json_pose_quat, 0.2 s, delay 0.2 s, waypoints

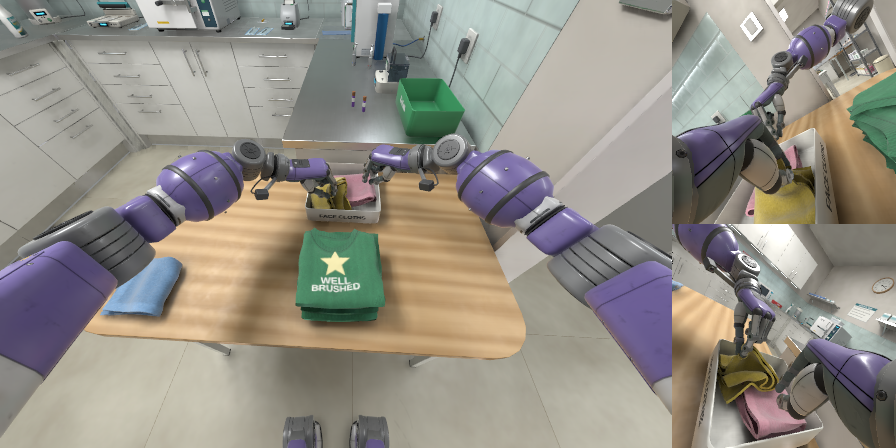R 643 -93 898, 21 33 -92, 54 75 39, 0, tips 12 39 122, 20 55 126, 6 43 71, -10 40 63. L 606 17 881, 11 -42 -90, -23 87 -44, 0, tips 15 -39 123, 16 -56 125, 7 -45 62, -10 -43 56. Base. Head 0 52. Camera 160 0 1311, 62 0 -78, 0 -100 0
{"right": {"position": [0.643, -0.093, 0.898], "rotation": [0.053, 0.300, 0.933, 0.193], "gripper": 0.000, "thumb": [0.012, 0.039, 0.122], "index": [0.020, 0.055, 0.126], "middle": [0.006, 0.043, 0.071], "ring": [-0.010, 0.040, 0.063]}, "left": {"position": [0.606, 0.017, 0.881], "rotation": [0.028, -0.125, 0.966, -0.223], "gripper": 0.000, "thumb": [0.015, -0.039, 0.123], "index": [0.016, -0.056, 0.125], "middle": [0.007, -0.045, 0.062], "ring": [-0.010, -0.043, 0.056]}, "base": [0.000, 0.000, 0.000], "head": [-0.002, 0.902]}

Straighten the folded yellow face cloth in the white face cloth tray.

{"right": {"position": [0.637, -0.074, 0.896], "rotation": [0.025, 0.236, 0.948, 0.213], "gripper": 0.006, "thumb": [0.013, 0.031, 0.123], "index": [0.018, 0.063, 0.127], "middle": [0.006, 0.044, 0.074], "ring": [-0.010, 0.040, 0.066]}, "left": {"position": [0.606, 0.017, 0.882], "thumb": [0.015, -0.043, 0.121], "index": [0.017, -0.050, 0.122], "middle": [0.007, -0.045, 0.063], "ring": [-0.010, -0.042, 0.056]}, "base": [0.000, 0.001, 0.000]}
